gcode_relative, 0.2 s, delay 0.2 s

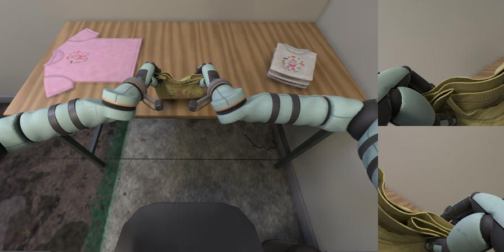R 547 -32 160, 53 31 -79, 83 -1 56, 3, tips 14 31 104, 20 46 105, 3 47 105. L 548 93 162, 53 -31 -79, -83 1 -56, 3, tips 13 -30 104, 17 -45 106, 3 -46 104. Base. Head 0 52. Camera 130 0 557, 51 0 -86, 0 -100 0

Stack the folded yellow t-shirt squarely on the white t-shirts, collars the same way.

T1 G91 G1 X-0.6 Y-1.4 Z14.5 A0.0 B3.1 C0.0 S0.0
T2 G91 G1 X-0.5 Y-1.7 Z13.7 A0.0 B3.4 C0.5 S0.0
